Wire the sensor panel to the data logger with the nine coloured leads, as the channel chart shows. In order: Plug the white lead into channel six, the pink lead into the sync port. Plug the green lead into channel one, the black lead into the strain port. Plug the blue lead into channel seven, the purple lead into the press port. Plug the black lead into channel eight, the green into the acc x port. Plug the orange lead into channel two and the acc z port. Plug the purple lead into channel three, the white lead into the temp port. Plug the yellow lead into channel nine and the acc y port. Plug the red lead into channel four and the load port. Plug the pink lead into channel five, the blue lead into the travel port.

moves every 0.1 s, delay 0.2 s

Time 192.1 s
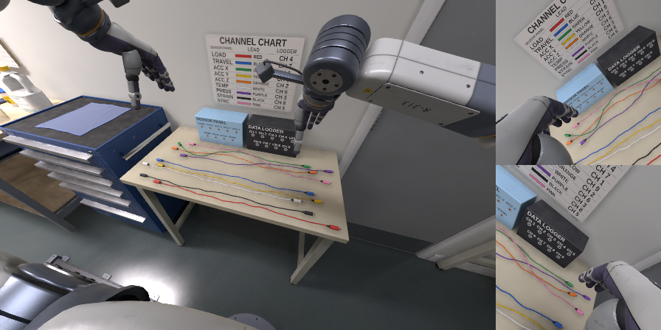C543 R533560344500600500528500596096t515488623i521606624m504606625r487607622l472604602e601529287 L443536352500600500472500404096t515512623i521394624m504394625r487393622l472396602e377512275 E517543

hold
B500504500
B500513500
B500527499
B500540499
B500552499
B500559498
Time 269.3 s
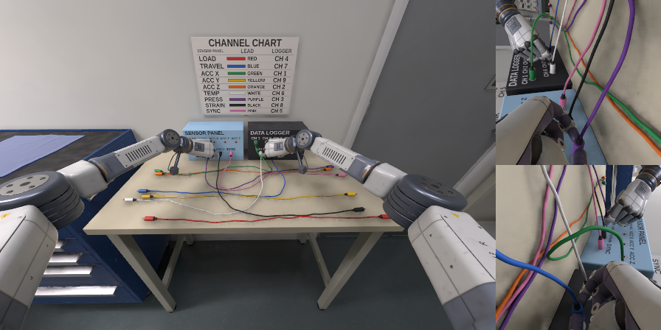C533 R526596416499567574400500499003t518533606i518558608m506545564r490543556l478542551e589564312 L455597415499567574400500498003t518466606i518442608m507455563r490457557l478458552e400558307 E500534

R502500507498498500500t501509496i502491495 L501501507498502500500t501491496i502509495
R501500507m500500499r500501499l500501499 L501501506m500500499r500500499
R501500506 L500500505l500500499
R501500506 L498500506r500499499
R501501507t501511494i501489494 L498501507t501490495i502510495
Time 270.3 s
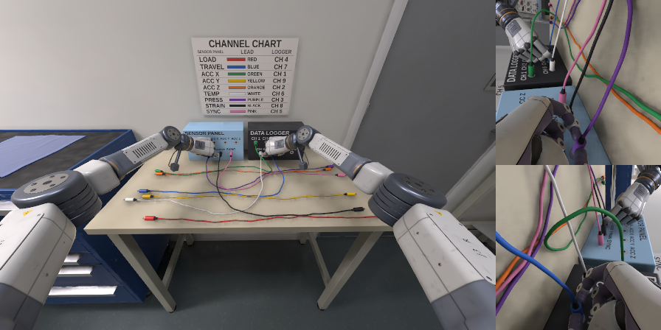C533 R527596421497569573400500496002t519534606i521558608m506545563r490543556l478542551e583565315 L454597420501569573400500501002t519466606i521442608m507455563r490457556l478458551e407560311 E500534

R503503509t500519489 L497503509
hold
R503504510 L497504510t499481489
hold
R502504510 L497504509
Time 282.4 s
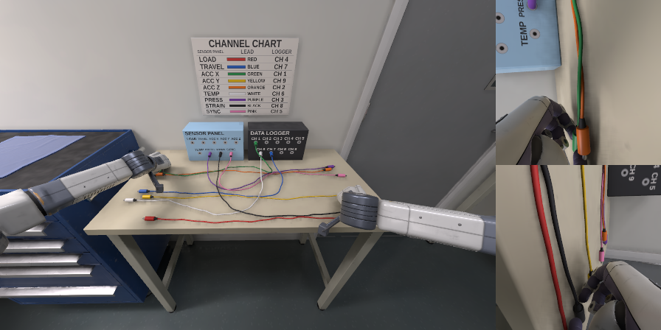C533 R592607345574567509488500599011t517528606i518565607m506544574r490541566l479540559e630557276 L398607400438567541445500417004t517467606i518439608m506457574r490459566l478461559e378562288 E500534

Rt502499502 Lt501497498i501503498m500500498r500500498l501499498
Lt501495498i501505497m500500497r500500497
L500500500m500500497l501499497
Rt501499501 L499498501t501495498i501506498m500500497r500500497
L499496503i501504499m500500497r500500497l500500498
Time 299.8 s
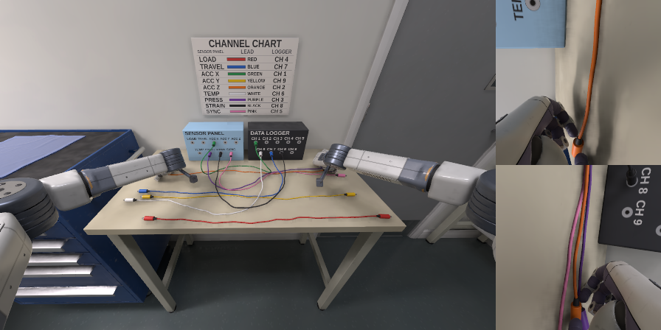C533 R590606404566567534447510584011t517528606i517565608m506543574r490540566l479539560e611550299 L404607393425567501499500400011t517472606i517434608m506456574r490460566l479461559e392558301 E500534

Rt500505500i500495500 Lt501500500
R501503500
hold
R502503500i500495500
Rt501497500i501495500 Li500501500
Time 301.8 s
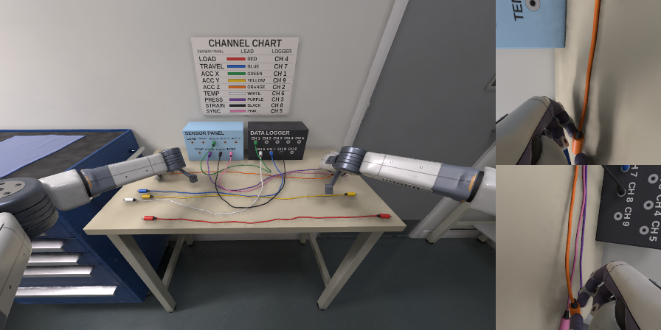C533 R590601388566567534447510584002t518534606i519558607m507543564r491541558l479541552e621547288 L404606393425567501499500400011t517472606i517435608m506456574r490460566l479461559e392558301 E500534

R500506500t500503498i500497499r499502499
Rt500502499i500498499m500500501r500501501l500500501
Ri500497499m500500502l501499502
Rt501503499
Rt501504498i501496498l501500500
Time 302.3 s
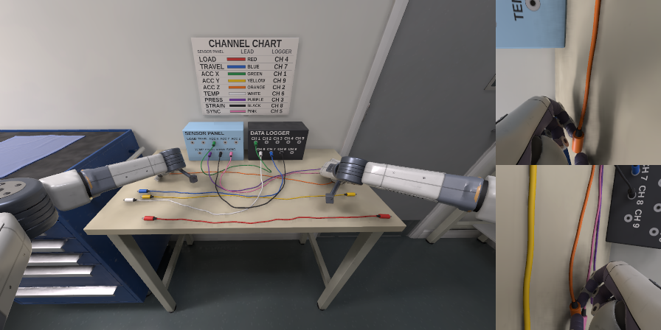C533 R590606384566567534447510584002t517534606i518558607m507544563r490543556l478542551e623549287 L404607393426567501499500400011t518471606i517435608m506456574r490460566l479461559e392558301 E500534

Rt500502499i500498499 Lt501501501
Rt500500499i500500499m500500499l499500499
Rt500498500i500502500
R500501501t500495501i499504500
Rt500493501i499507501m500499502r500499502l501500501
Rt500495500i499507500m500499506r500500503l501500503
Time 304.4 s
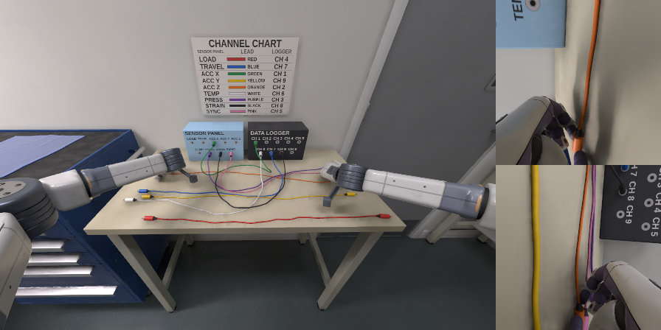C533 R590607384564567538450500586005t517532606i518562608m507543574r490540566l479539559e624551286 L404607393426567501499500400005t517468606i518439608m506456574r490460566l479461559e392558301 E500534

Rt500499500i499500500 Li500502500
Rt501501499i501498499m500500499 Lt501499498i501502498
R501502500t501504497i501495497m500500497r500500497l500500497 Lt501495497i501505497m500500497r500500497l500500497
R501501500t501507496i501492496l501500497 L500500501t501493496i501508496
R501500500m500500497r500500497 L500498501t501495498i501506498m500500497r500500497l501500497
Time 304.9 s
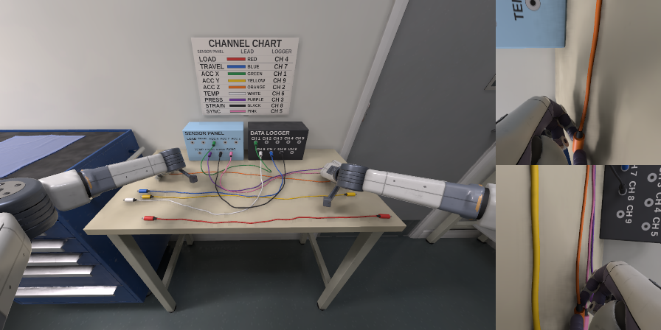C533 R590607384564567538450500587003t517533606i518560607m507543574r490540566l479539559e624551285 L403607393426567501499500400003t517467606i519441607m506456574r490460566l479461559e392558301 E500534

R500497500t501508497i502491496m500500497r500500497l501501498 L500493501t501494497i501506497m500500497r500500497l501499498
R499491500t500505498i501493497m500500497l501500498 L501485499500501500500t501497498i501503498m500500497l501499498
R496478501500497500500t500503499i501496499m500500497r500500497l500500498 L506471495500506500500t500499499i500502499m500500497r500500497l500500498
R494465502500494500500m500500497r500500497l500500498 L511459489500512500500m500500497r500500497l500500498e483479485
R490459504500489500500m500500497l500500498 L517453484500518500500m500500497l500500498
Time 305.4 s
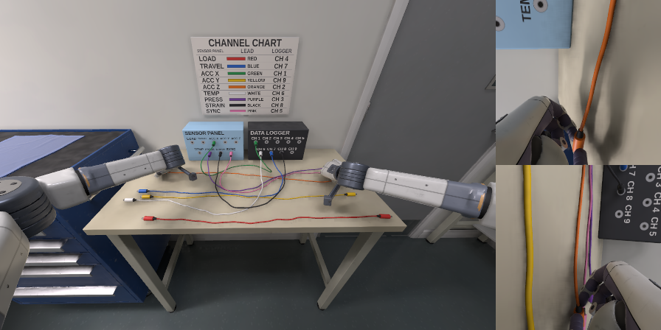C533 R590605384564567537450500586003t518533606i518559607m507543569r490540561l479540555e624551285 L404603392426567501498500400003t518466606i519441607m507456569r490460561l479460555e392557301 E500534

R486458506500486500500m500500497r500501498l500501498e501483495 L522456481500520499500t500497499i501504499m500500497r500499498l500499498
R481461508500485501500e499482497 L529462482500521499500t500496498i501505498m500500497l500499498
R477465510500485501500i500496498m500501498e496483501 L535468485500521500500t500495498i501506498m500499498r500499498
R471471511500484500500r499501499l500501499e493485505 L542476489499521500500t500493497i501507497r500499499l500499499
R466477512500484500500 L547483492499521500500t500494497i501506497m500499499r500499499l500499499
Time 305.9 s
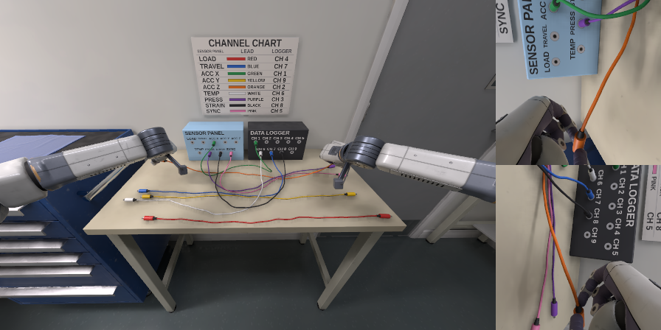C533 R583585387555567549433500575003t518533606i519558608m507543564r490541558l479541552e625543283 L415582386430567524467500405003t518467606i519442607m507456564r490459558l478459552e383548293 E500534

R461485511500484500500m500501500 L551491497500521500500t500495498i501505498
R460491511500484500500r500501499 L551497500500521500500t500496498i501504498r499499499
R458495511500484500500 L552500502500521499500r499498499e512497511
R458498511500484501500 L552500501500521499500
R458500511500484501500 L552500501500521500500t501495497i501505497
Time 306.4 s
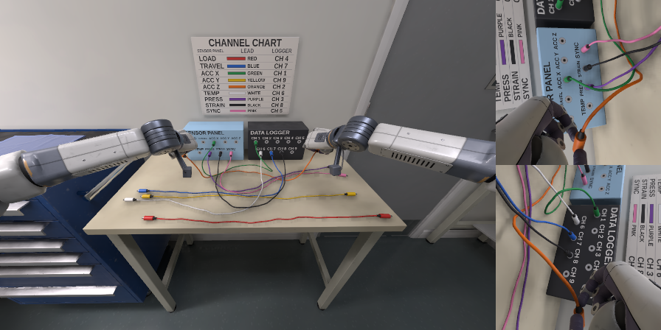C533 R565576393540567562416501554003t518533606i518558608m507545564r490542557l478542551e620538288 L439576384442567547436500423003t517467606i519442608m507455563r490458556l478458551e384545293 E500534

R458501511500484500500 L551500501500521500500t501494497i501506497
R458501511500484500500e479499519 L551501502500521500500t500495497
R457500511500484500500e477498519 L552501503500521499500t500494497
R458500511501485500500 L550501508500521499500t500493496i501507496
R458501512501485501500 L548502514500521499500t501492496i501508496
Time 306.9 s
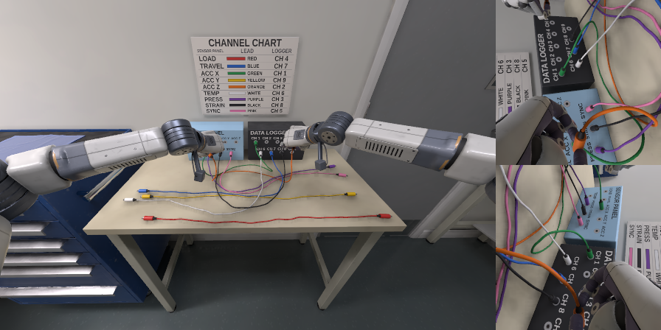C533 R543576399522567571404500529003t518533606i518558608m507545564r490542557l478542551e610537297 L465576386462567564413499450003t518467606i519442608m507455563r490457556l478458551e391545299 E500534

R460504515500484501500 L539506526500521500500t501491495i501509495e525502516
R463507518500484500500 L528510537500521500500e525504515
R474511521500488500500t501505497i501495498 L514511544500520500500e525512515
R485513523500492500500t500506496i501494497m500500499r500501499 L504511546500518499500e527521516
R495513523500496500500t501507496i502493497 L499510542500513499500e528522515
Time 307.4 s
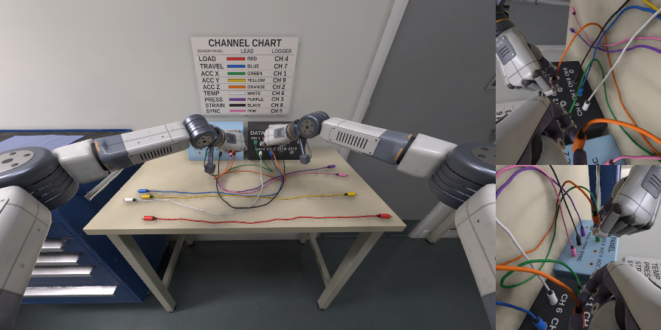C533 R523578406503567574400500504003t518533606i518558608m507545564r490542557l478542551e598543307 L485579397487567573401499483003t517466606i518442608m507455563r490457556l478458551e403546307 E500534

R498510521501498500500 L499508536
R500506516t501506497i501494497 L500505525
R500503510t500503498i499497498 L499503516t501492496i502508496
R500500505 L499501508t500495497i501505497
Ri500497498m500500501 Lt500496498i501504498
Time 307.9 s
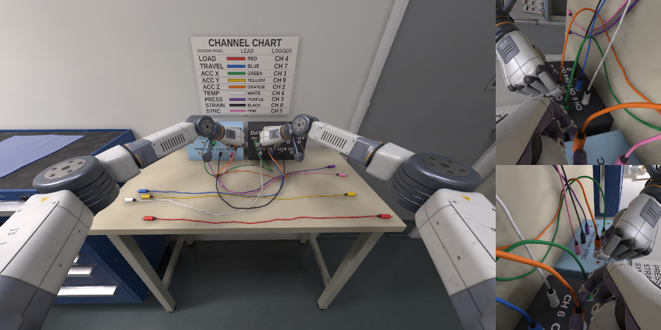C533 R520583416499567574400500498003t518533606i519558608m507545563r490543556l478542551e587551313 L486583415499568574400500498003t517466606i518442608m507455563r490457556l478458551e416554314 E500534

Rt500504498i501496498
Ri501495498
Ri501496498 Lm500500501
R501501500501497500500t500505497i501494497m500500499
R501501498502491500500t500506497
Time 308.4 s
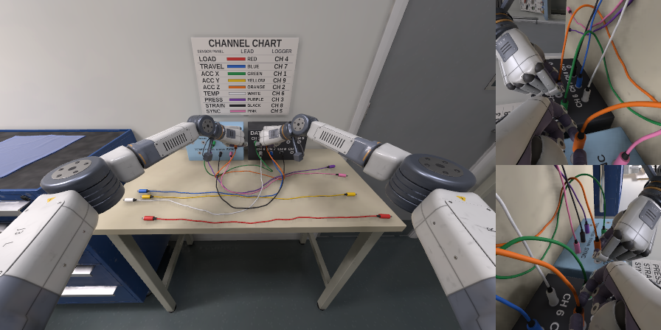C533 R520583416499567574400500498003t518534606i518559608m507545564r490543556l478542551e586552314 L486583416498567574400500498003t517466606i519442608m507455563r490457556l478458551e418555315 E500534

R501502497503487500500
Rt500503498i501496498
R500500499501496500500
Rm500500501
hold
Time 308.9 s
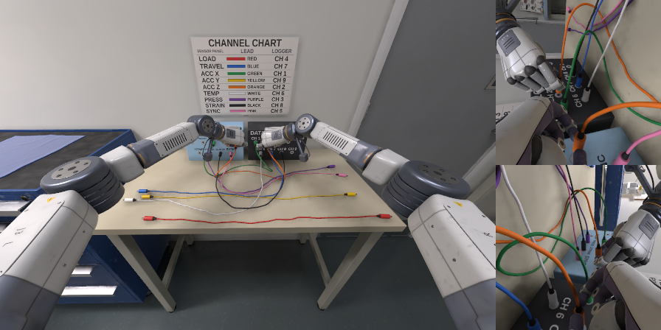C533 R520583416489564576401500486003t518534606i519559608m507545563r490543556l478542551e586556313 L486583416498567574400500498003t517466606i519442608m507455564r490457556l478458551e418555314 E500534

hold
hold
L499500502503494500500
R500500500 L499500503505488500500
L499499503504490500500
L500499501502496500500
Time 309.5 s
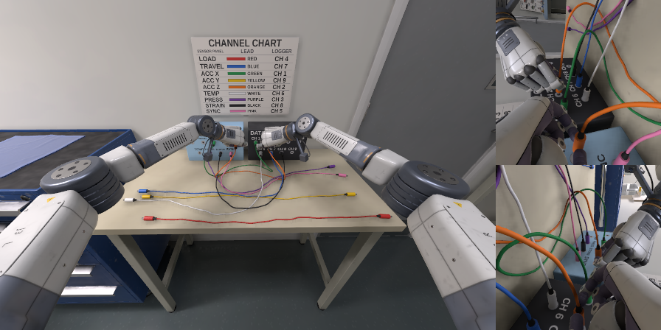C533 R520583416489564576401500485003t518534606i519559608m507545564r490543556l478542551e586556314 L486583416497567575400500496003t517466606i519442608m507455564r490457556l478458551e418554314 E500534

hold
hold
hold
R501500500499499500500t500505498i500495498 L501500502501498500500t501495497i501506497
Rt500505497 L501500505501496500500m500500499
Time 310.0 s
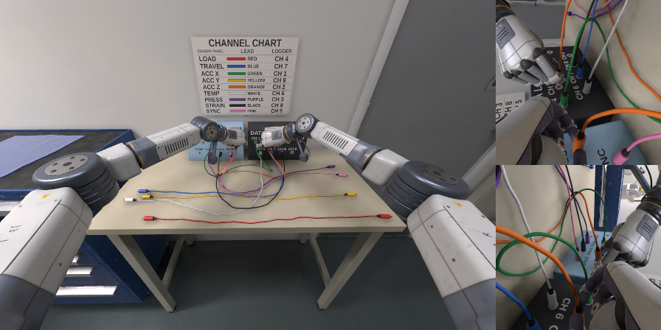C533 R520583416489564576401500485003t518534606i519559608m507545564r490543556l478542551e586556314 L485583417490563577401500487003t517466606i519442608m507455564r490457556l478458551e417552314 E500534

R501500503499499500500t501506497i501493497m500500499 L501500506501496500500t501494497
R501500505 L500501506
R500500505 L499501505
R500500505t500507497 L499501505
R501500506t500509496i501492496 L499501504
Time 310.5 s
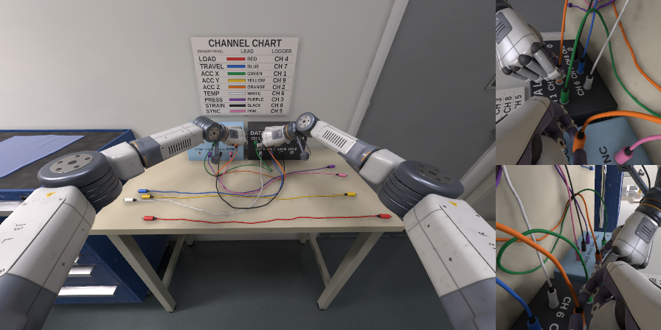C533 R520583417488565575401500484003t518534606i519558608m507545563r490543556l478542551e585556314 L485583420487562577401500483003t518466606i519442608m507455563r490457556l478458551e419551315 E500534

R502501506t500510495i502490495 L500502504
R502501507t500512494i502489495 L500501504
Rt500513493i502488494 L500501504
R500501506t500514492i501487493 L500501503
R500501505 Li501507497
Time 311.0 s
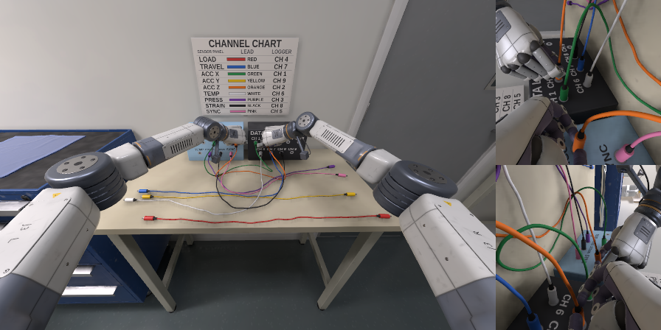C533 R520583418488565575401500484003t519534606i519558607m507545563r490543556l478542551e583557315 L485583421487562577401500483003t518467606i519442608m507455563r490457556l478458551e421552316 E500534

Rt500514493 Lt500492496i501508496
Lt500490495i501509495
Lt500489494i502510494
Lt500488494i502511494
L499501502t501486493i503513493
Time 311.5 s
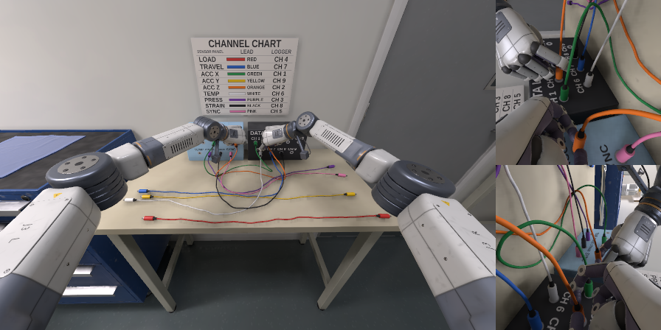C533 R521583419488565575401500484000t518535605i527555607m507545563r490543556l478542551e582557316 L485583422487562577401500483003t518467606i518442607m507455563r490457556l478458551e421553316 E500534

L497500502
L497500503
L497501504
L497501505
L497502506
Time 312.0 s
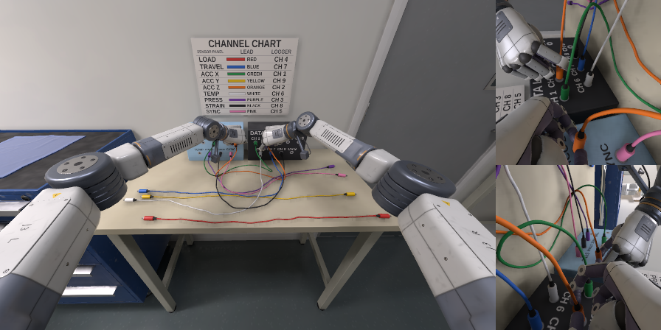C533 R521583419488565575401500484000t518535605i527556608m507545563r490543556l478542551e582557316 L485583422487563577401500483003t518467607i518442608m507455563r490457556l478458551e420553316 E500534

L497502506
hold
L497502505
hold
hold
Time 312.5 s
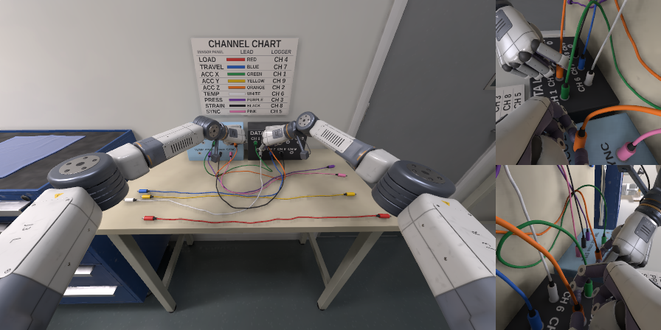C533 R521583419488565575401500484000t518535605i527556608m507545563r490543556l478542551e582557316 L485583422487562577401500483003t519467606i519443607m507455563r490457556l478458551e421553316 E500534

L498502502t499493496i501506497
L498502501t500501500i500501500
L499502501t500502500i500498500
L499502500499501500500t501505501i500496500
L501502498498504500500t500504500i500495500
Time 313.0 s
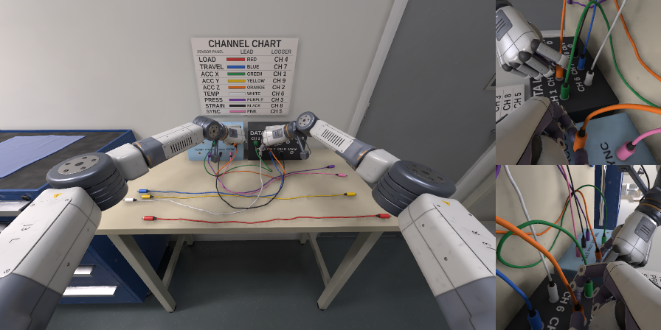C533 R521583419488565575401500484000t518535605i527556608m507545563r490543556l478542551e582557315 L484583422487562577401500483003t519467607i518442607m507455563r490457556l478458551e421553316 E500534

L503502495497508500500i499496500m500500501
L504502493496511500500t499500499i499497500m500501505r500500503l500500503
L504503493496511500500m500502507r500502506l501502505
L503502495497507499500t499499500m500502508r500501504l501503505
Lm500500506r500502506l501502505
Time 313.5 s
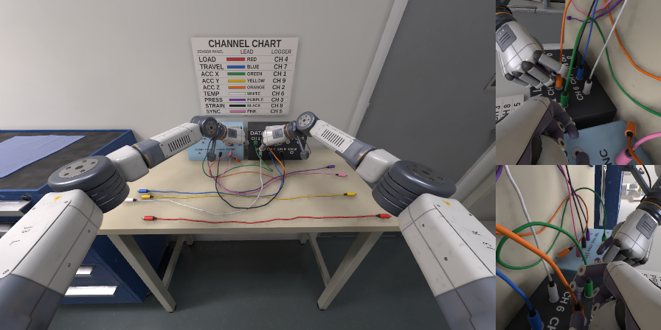C533 R521583419488565575401500484000t518535605i527556608m507545563r490543556l478542551e582557315 L486583419495565575400499494010t519471606i518437607m507456566r490457558l478458552e420555316 E500534

Lt499500500m500499504l500500503
Lr500502503l500500502
Lm500500502r500500502l500500502
hold
Lr500500501
L498502503
Re496500502 L498503503e501497500
